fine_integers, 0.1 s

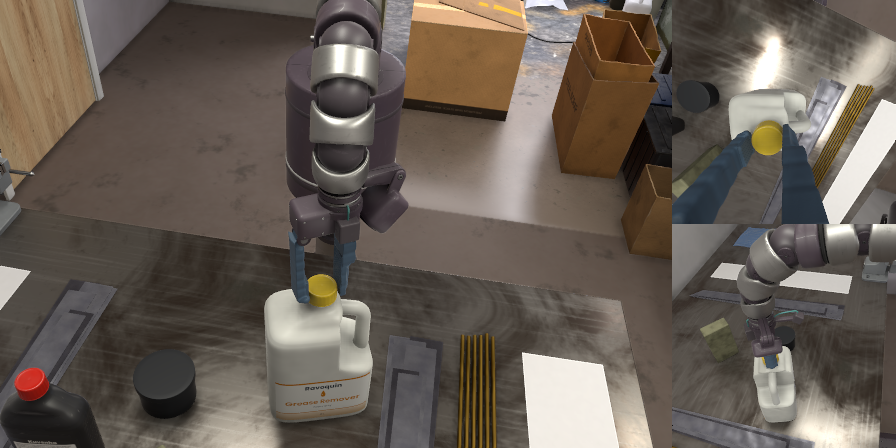R 674 10 1183, 0 2 -100, -40 92 2, 50. Camera 1402 10 1951, -75 -1 -66, -5 100 5
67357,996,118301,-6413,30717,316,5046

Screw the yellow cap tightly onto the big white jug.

68561,1166,117941,220,31237,202,4119
